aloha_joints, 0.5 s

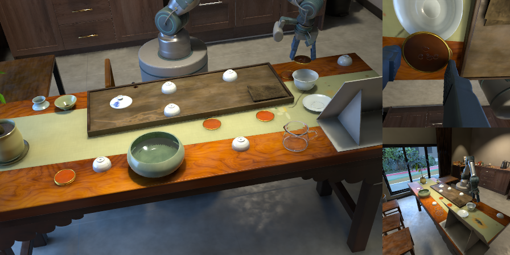R joints -32 38 82 8 73 -118, 499 331 95, -26 -1 -97, -53 -83 15, 71. Torso joints 47. Base. Camera 1690 -800 977, -70 36 -61, 50 86 -6
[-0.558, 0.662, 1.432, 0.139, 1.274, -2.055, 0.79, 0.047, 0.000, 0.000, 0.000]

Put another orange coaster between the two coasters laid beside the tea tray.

[-0.361, 0.571, 1.591, 0.218, 1.148, -1.732, 0.75, 0.047, 0.000, 0.000, 0.000]
